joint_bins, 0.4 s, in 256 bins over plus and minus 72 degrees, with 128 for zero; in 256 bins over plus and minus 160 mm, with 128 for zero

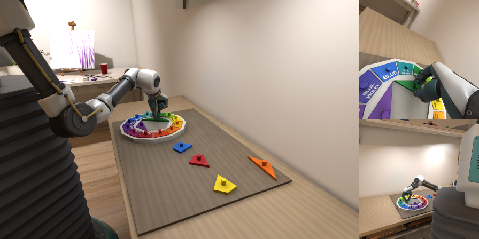R joints 7 16 103 27 -70 -15, 482 -275 48, 3 2 -100, 95 32 3, 10, tips 14 32 125, 24 56 126, 7 57 125, -10 40 64, -21 39 58. Torso joints 357. Base. Camera -254 -800 407, 81 44 -39, 47 -88 -3

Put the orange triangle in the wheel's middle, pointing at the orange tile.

129 130 133 129 123 131 61 128 126 128 128 132 128 128 132 128 128 128 130 128 128 130 128 128 128 128
